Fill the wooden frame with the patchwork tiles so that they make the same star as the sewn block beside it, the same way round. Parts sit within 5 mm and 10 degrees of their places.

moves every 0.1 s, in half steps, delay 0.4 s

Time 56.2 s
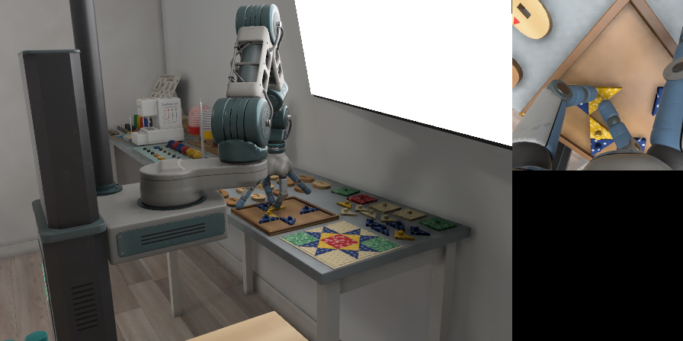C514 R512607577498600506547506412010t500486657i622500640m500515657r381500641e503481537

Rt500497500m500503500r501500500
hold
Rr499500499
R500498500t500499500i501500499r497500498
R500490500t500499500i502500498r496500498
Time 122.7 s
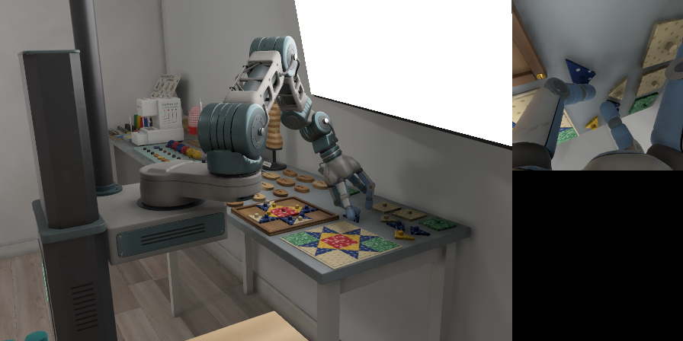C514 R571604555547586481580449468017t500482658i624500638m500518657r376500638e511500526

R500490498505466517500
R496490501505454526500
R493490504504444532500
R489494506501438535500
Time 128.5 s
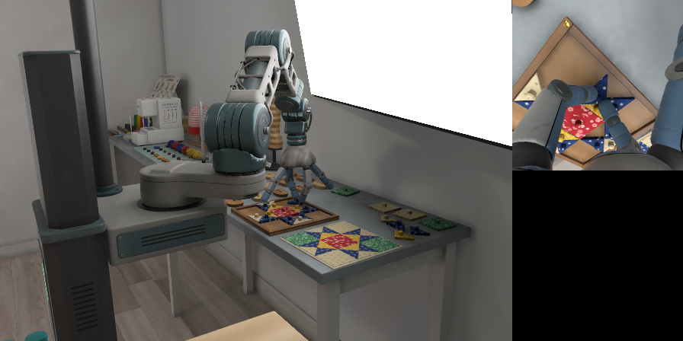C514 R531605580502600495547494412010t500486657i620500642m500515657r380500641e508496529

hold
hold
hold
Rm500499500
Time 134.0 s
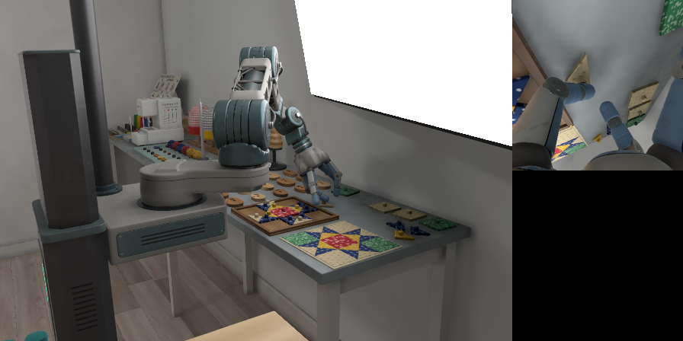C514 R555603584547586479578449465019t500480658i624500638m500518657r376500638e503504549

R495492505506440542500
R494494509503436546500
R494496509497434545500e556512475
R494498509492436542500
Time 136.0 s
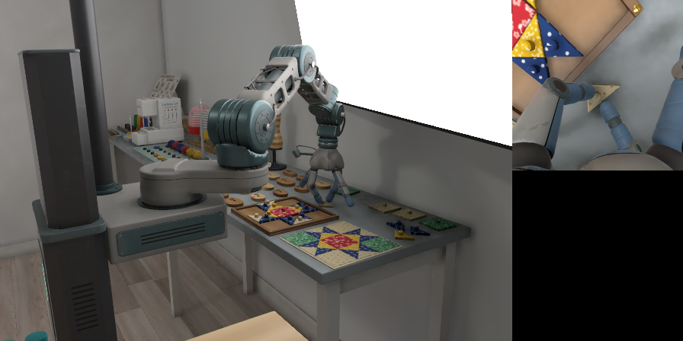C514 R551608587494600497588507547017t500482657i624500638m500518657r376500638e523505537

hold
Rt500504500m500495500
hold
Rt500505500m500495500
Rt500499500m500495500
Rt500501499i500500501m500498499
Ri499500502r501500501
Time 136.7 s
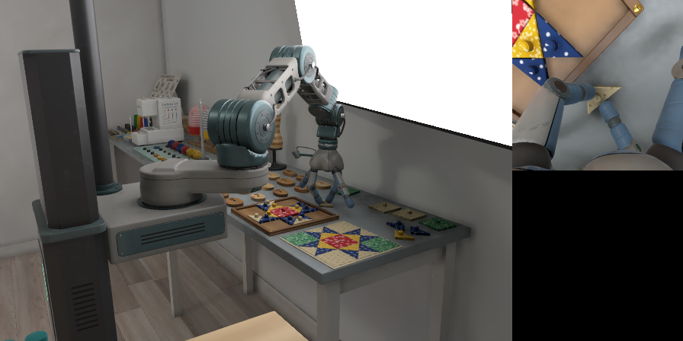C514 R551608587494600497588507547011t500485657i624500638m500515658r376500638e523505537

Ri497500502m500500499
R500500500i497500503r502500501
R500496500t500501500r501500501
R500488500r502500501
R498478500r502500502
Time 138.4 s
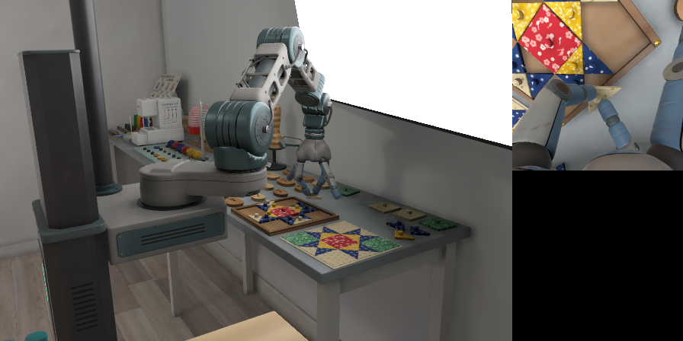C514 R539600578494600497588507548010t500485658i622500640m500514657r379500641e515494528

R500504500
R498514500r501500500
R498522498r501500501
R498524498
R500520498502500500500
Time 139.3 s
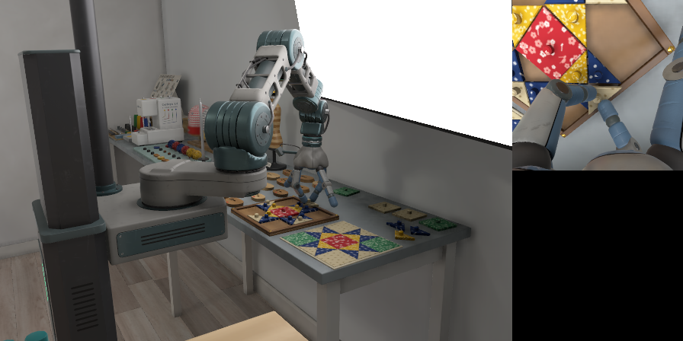C514 R538606578494600497588507548010t500485658i622500640m500514657r379500641e516496529

R500500500
hold
Rt500499500m500501500
Rt500497500m500503500
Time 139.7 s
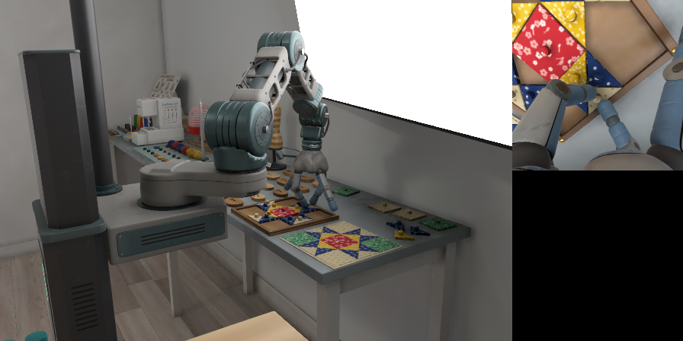C514 R538607578494600497588506548010t500485658i622500640m500514657r379500641e516497529

Rt500497500
Rm500503500
hold
R500494500m500502501
R500486500
R504474497i501500499r499500499
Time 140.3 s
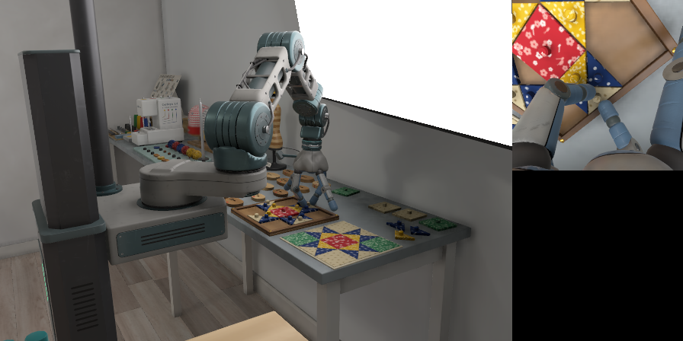C514 R538607578494600497588506548015t500482658i622500640m500516657r379500641e516497529

R509462494m500501500r498500498
R528464478501504496500i502500498
R553474459506512489500r498500498
R576486440508518480500
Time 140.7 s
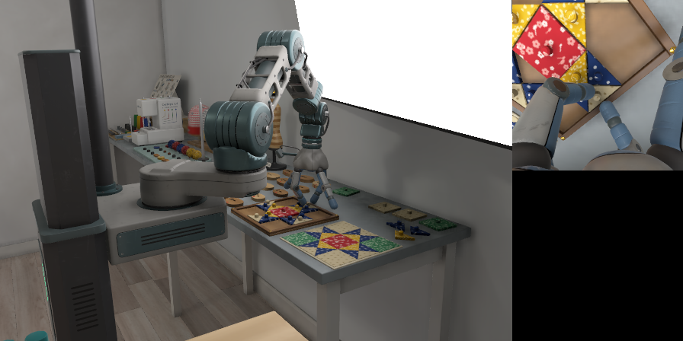C514 R538603577494600497588506548017t500482658i622500640m500518658r378500640e515495528

R592494429511524473500
R600498425510526469500e499490441
R601500423510526469500e501496445
R601500421508526468500e506500458
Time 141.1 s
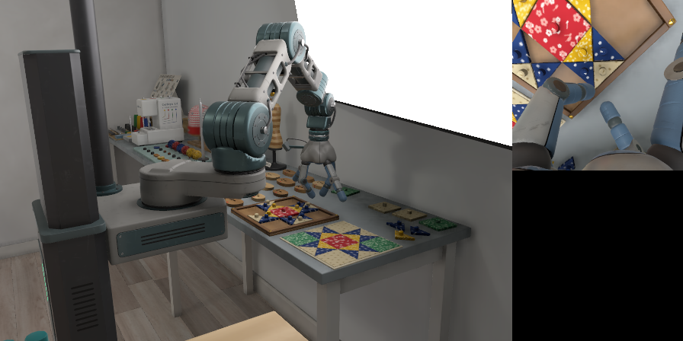C514 R549598570502600501591498541017t500482658i623500639m500518658r377500639e516491520

R601502423508528466500e508504466
R598502428506528466500e509512474
R590500431504526469500
R575500445500522471500
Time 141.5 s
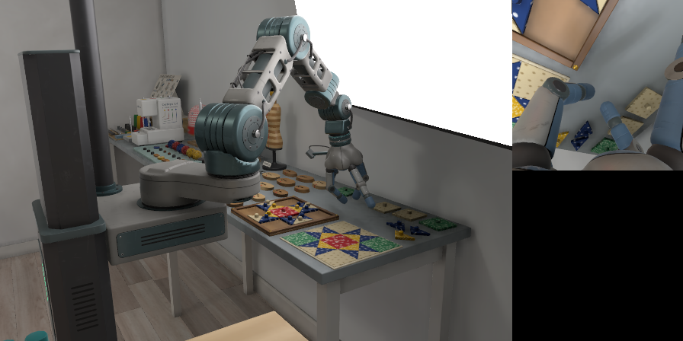C514 R573598552527596506594472520018t500482658i624500639m500518658r376500639e517489509

R557502458500516478500
R534502477501510485500
R515500491
hold
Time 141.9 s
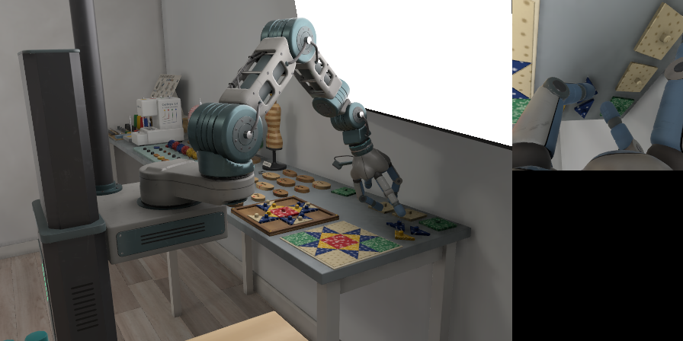C514 R590598539546589502589454504018t500482658i624500639m500518658r376500639e519492504

hold
hold
hold
hold
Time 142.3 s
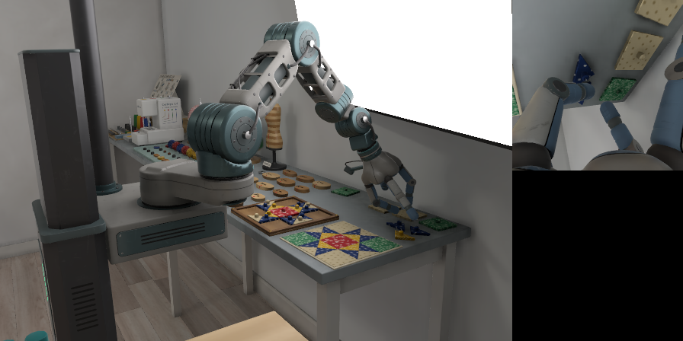C514 R595598536551586501586449500018t500482658i624500639m500518658r376500639e520493504

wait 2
R518520497
R533538491
R529536490
R508520498500500498500
R491506508
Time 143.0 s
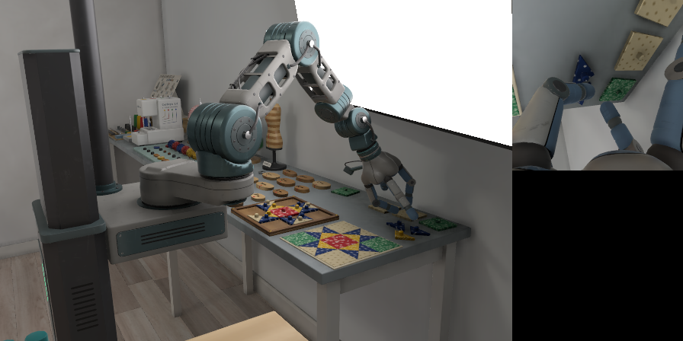C514 R596599536551586501586449500018t500482658i624500639m500518658r376500639e521494505

R481504516
R465502529
R449500543
R442498548
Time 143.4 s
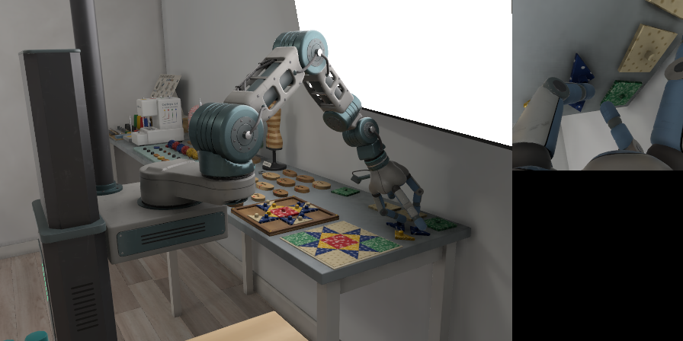C514 R599604535552586500586448500017t500482657i624500639m500518658r376500639e524498506

R442500548
R444500548
R443500550e469500529
R443500550e467502529
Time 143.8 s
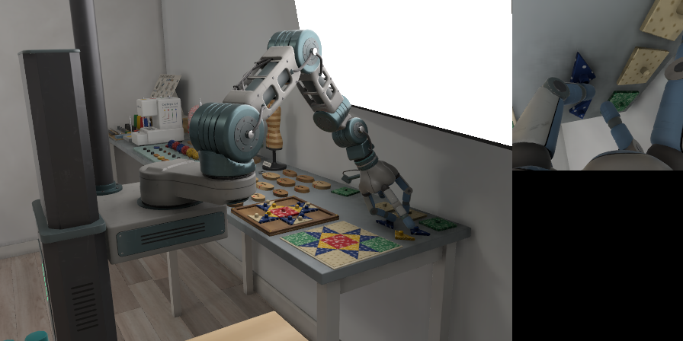C514 R589604543552585500585448500017t500482657i624500639m500518658r376500639e519496512

R444500546e469500529
R456500537e476500523
R470500526
R486492513
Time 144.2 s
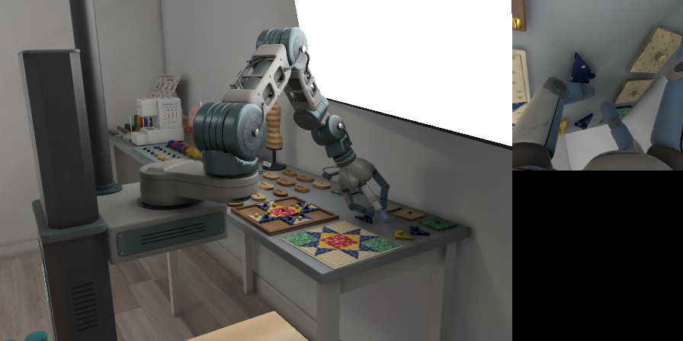C514 R579604552552585500585448500017t500482657i624500639m500518658r376500639e513496518

R497484505500498502500
R502484498500492508500
R501488496500484518500
R496488501498472529500
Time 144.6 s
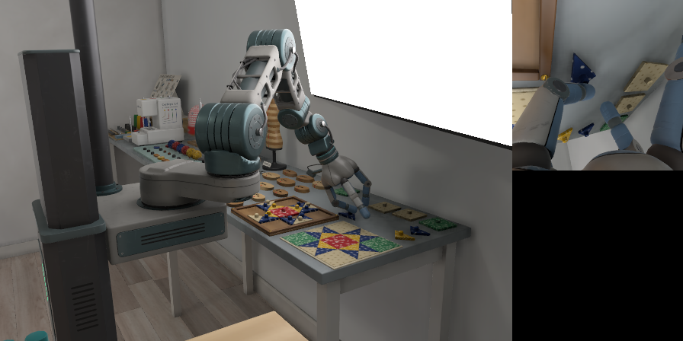C514 R570604560552585500585448500017t500482657i624500639m500518658r376500639e509495522

R488488502495462536500
R484492503492456540500
R485496505488454541500
R487498505487460535500
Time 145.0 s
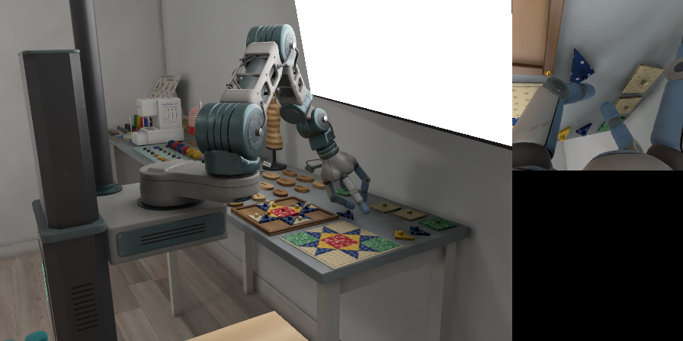C514 R570601559541591505590459511017t500482657i624500639m500518658r376500639e512492516

R489500504489470527500
R494500501495484515500
hold
hold
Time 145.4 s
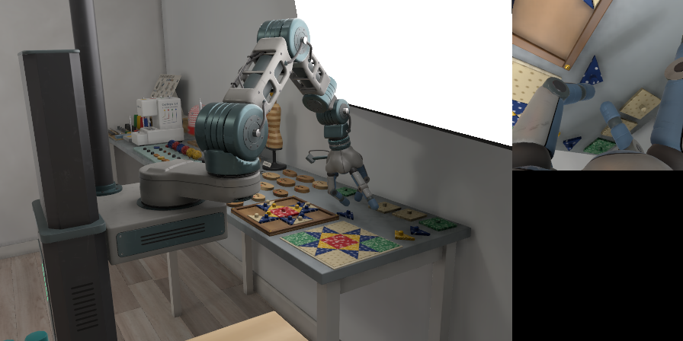C514 R566600560516599506591483538017t500482657i624500639m500518658r376500639e519492513

hold
R498518502500488500500
R498536502500478500500
R498540500500482500500
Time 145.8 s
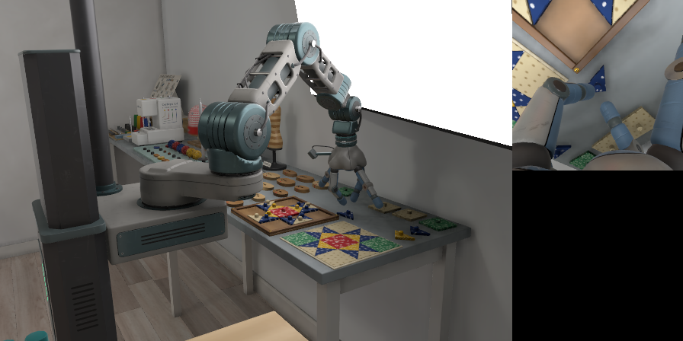C514 R565600560506600504587493548017t500482657i624500639m500518658r376500638e522493514

R500530500
R500518500
R500510500
R500506500
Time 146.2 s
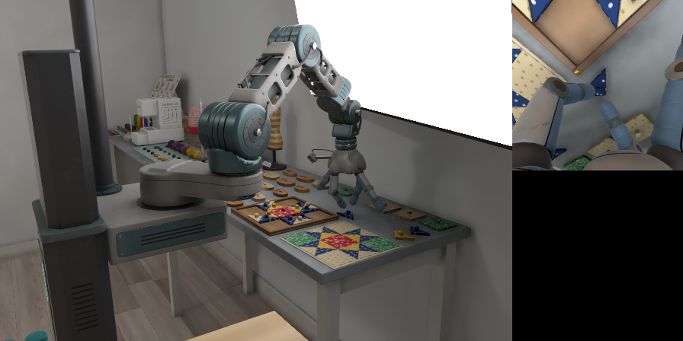C514 R564606561506600504582493557017t500482657i624500639m500518658r376500638e523496516

hold
hold
Rt500505500m500495500
hold
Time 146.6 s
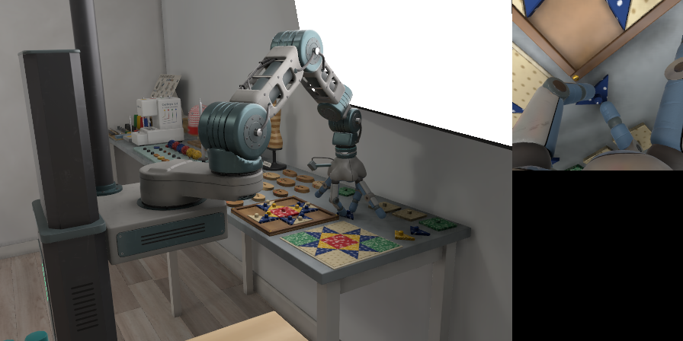C514 R565608561506600504582493557017t500482657i624500639m500518657r376500638e524497517

Rt500505500m500495500
Rt500505500m500500499
Rt500501499m500498499
Ri499500501r501500501
R500502500
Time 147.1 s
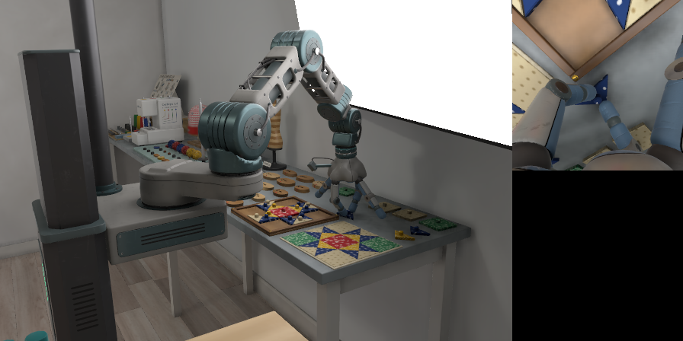C514 R565608561506600505582492557010t500486658i624500639m500515658r376500638e524497517

R498500500
R498494498i499500501r501500501
R500484500
R498472500
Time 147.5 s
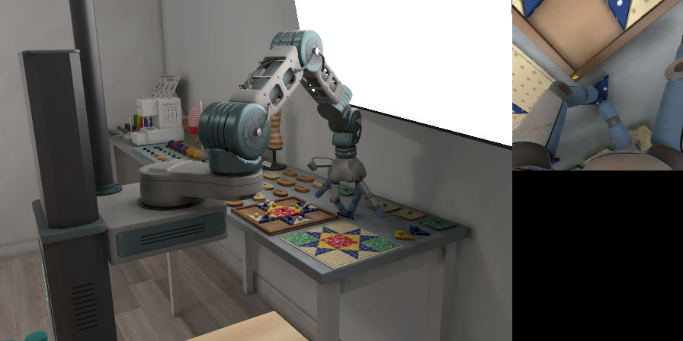C514 R565608561506600505582492557010t500486657i623500639m500515657r377500639e524497517

R492462500
R472460501498512500500
R444464503498534500500e459476488
R413476505500558500500e448470494
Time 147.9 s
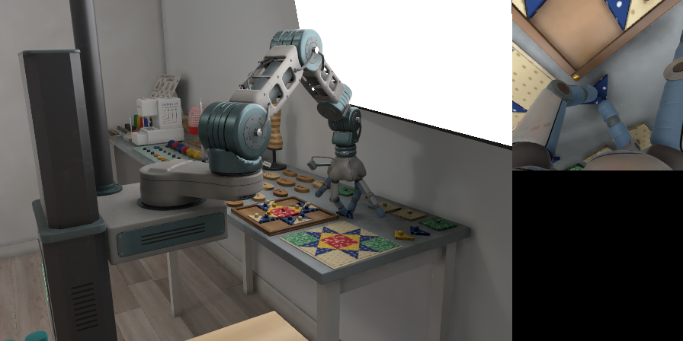C514 R564605561506600504582493557010t500486657i622500640m500515658r378500640e523495516

R391488505500578500500e440468497
R379498507500588502500e440474504
R377500506500592502500e444478505
R377500506500592500500e445482509
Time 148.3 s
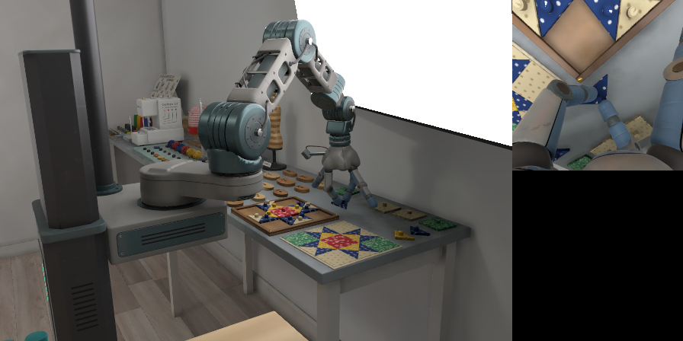C514 R553598561507600503593493537010t500486657i622500640m500515658r378500640e515489513

R375500508498590500500e444488507
R381500507498590502500
R391504505500588502500
R411510505500576502500
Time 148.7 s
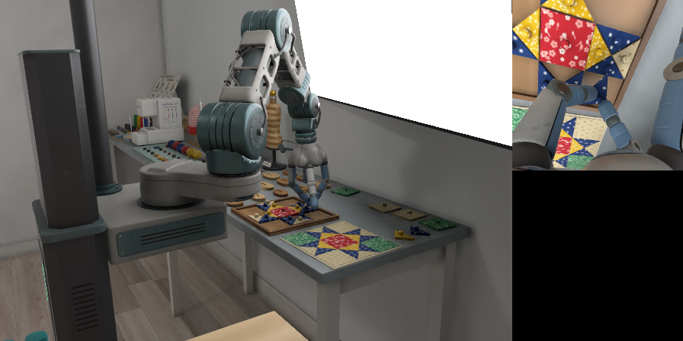C514 R531598562507600499598493481010t500486657i622500640m500515658r378500640e502484514

R435516503500560502500
R462516501500540500500
R484510501500518500500
hold
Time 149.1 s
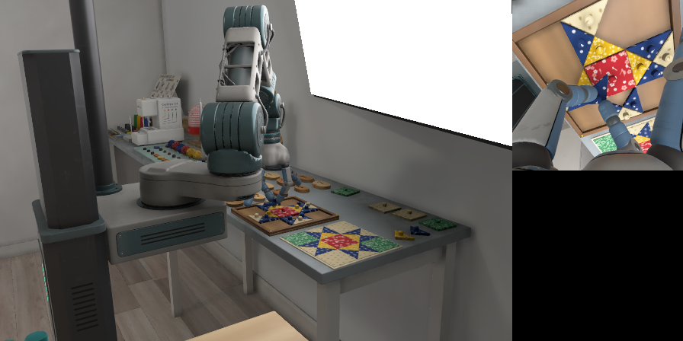C514 R506598563505600495567493426010t500486657i622500640m500515658r378500640e493483516

R502500500500500502500
hold
hold
hold
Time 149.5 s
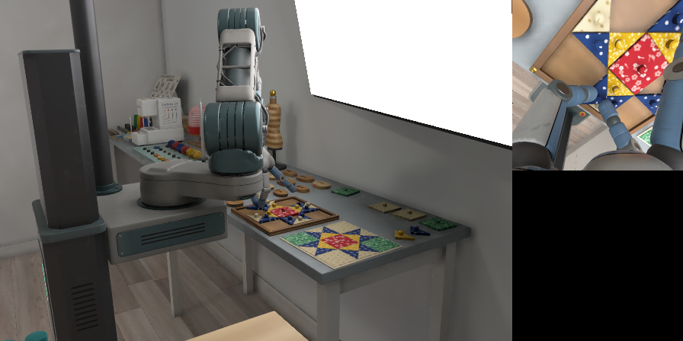C514 R499601564504600494548493412010t500486657i622500640m500515658r378500640e492484518

R502510500498500500500
R504522497
R502526498
R500520498
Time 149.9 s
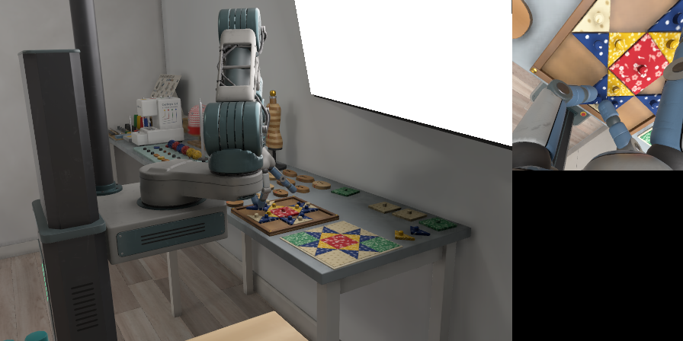C514 R499601564503600494548493412010t500486657i622500640m500515658r378500640e492484518

R500514500
R500508500
R500504500
hold
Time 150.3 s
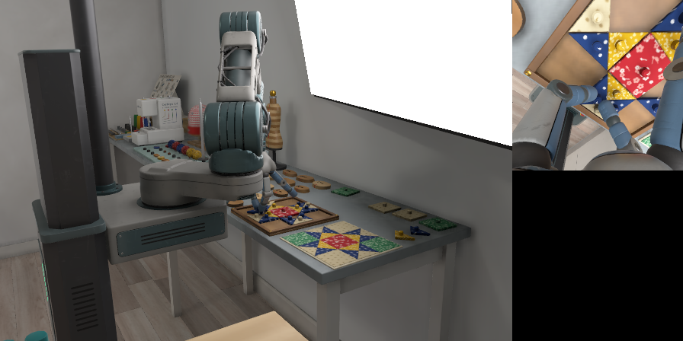C514 R500605563503600493548493412010t500486657i622500640m500515658r378500640e492486521

hold
hold
Rm500499500
Rt500501500m500500499
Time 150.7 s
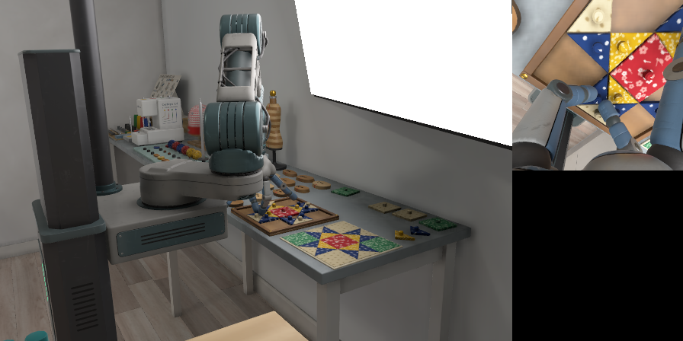C514 R500607563503600493548493412010t500486657i622500640m500515658r378500640e493487521

Rt500498500m500502500
Rt500496500m500503500
Rt500497500
Rt500498500i501500499r499500499
R500494500
